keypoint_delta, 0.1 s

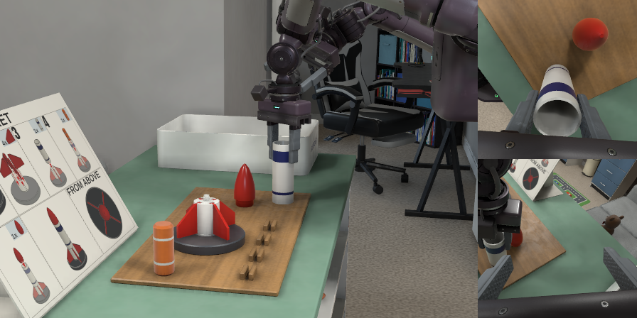R 110 196 1615, -73 52 -44, -64 -32 70, 110. L 95 347 1455, 0 100 0, -71 0 70, 45. Camera 459, 0 24 97, 100 0 0

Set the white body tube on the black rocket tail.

R500500500 L499485499508499493494500508
